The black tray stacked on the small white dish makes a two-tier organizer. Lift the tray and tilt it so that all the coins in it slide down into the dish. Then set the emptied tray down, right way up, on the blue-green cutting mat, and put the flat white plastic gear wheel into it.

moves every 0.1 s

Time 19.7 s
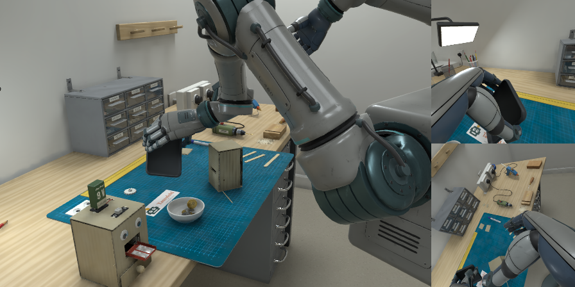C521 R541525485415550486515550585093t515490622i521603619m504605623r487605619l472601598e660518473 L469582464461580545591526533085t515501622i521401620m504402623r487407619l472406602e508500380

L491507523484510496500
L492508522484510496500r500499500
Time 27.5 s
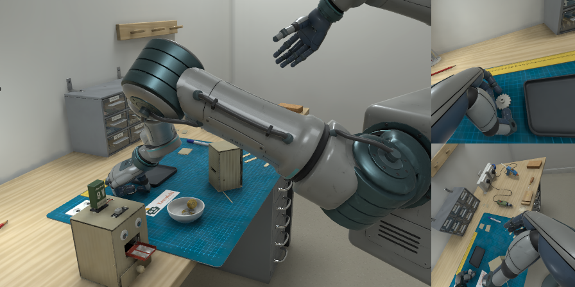C521 R541525485415550486515550585093t515490622i521603619m504605623r487605619l472601598e660518473 L445616461501595531600499498016t517476604i517428605m506463587r491469578l482468571e484525372

Lt500497499i500505500
Lt500497500
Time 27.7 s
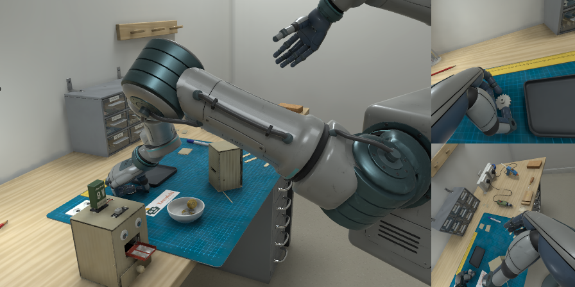C521 R541525485415550486515550585093t515490622i521603619m504605623r487605619l472601598e660518473 L445616461501595531600499498013t517475604i517429605m506463587r491469578l481468571e484525372

Li500505500
Lt500498500i500505500
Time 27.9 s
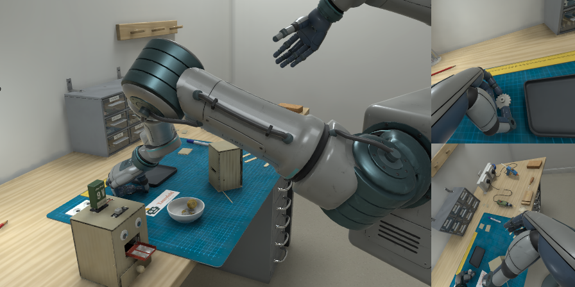C521 R541525485415550486515550585093t515490622i521603619m504605623r487605619l472601598e660518473 L445616461501595531600499498011t517474604i517431605m506463587r491469578l481468571e484525372

Lt500501500i500501500
Lt500498498i500503498m500501498r500501498l501500499
L500501500500500499500m500502496r501501496l502501496
